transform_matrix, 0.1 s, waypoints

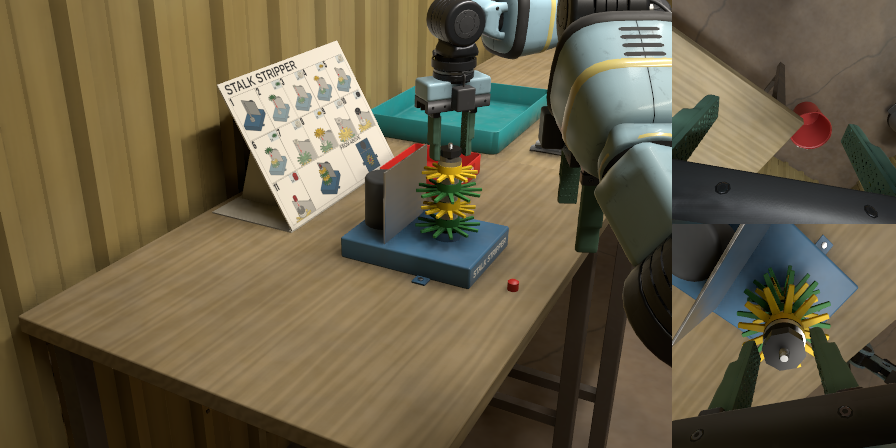R 549 -390 197, 0 -1 -100, -89 -46 0, 45. L 428 57 287, 0 0 -100, 0 100 0, 110. Base. Camera 586 820 629, 11 -90 -42, -99 -12 -2
right matrix: 0.458 -0.889 0.000 0.549 -0.889 -0.458 -0.005 -0.390 0.005 0.003 -1.000 0.197; gripper: 0.045
left matrix: -1.000 0.000 0.000 0.428 0.000 1.000 0.000 0.057 0.000 0.000 -1.000 0.287; gripper: 0.110
base: 0.000 0.000 0.000

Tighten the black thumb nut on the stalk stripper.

right matrix: 0.702 -0.713 -0.007 0.549 -0.713 -0.701 -0.007 -0.390 0.000 0.010 -1.000 0.197
base: 0.001 0.000 0.001
